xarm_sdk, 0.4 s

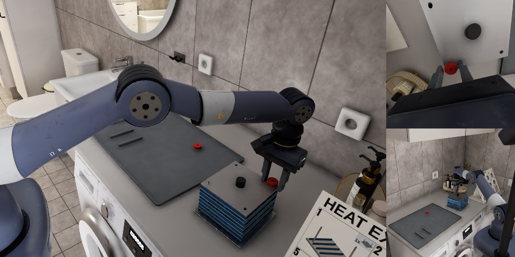R 716 -152 125, -1 0 -100, -30 96 1, 39. Base. Camera 239 -547 618, 42 75 -51, 88 -47 5
arm.set_servo_cartesian([716.1, -152.1, 125.1, 179.6, -0.5, -162.8])
arm.set_gripper_position(298)
base.move(0.0, 0.0, 0.0)

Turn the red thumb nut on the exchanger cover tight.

arm.set_servo_cartesian([716.3, -151.9, 125.7, 179.5, -0.1, -112.0])
